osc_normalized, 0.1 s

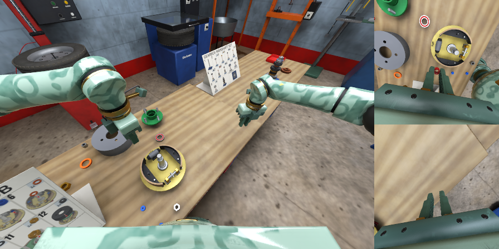R 535 -283 107, 0 0 -100, 16 -99 0, 16. L 364 179 235, 0 1 -100, -72 -69 -1, 13. Base. Head 0 50. Camera 132 0 583, 64 0 -77, 0 -100 0

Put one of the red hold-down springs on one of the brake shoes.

[0.000, 0.000, 0.000, 0.000, 0.000, 0.000, 0.71, 0.025, -0.109, -0.090, 0.000, 0.000, 0.000, 1.00, 0.000, 0.000, 0.000, 0.000, 0.000]
